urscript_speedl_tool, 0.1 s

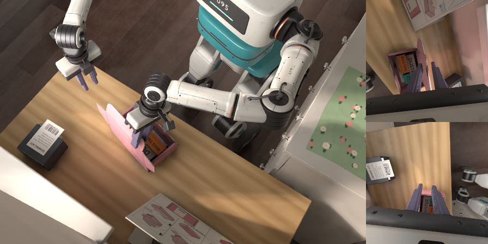R -282 1119 610, 1 100 0, 76 -1 65, 28. L -109 1115 406, -25 94 -23, -70 -34 -62, 26. Base. Camera 1338, 2 92 39, 100 -2 0

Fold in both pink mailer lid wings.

speedl(in_tool([-0.149, -0.045, -0.001, -0.03, -0.03, -0.03]), a=5) # right
rq_move(200) # right
speedl(in_tool([0.144, 0.020, 0.012, 0.42, -0.02, -0.02]), a=5) # left
rq_move(204) # left
set_base([0.000, 0.000, 0.00])
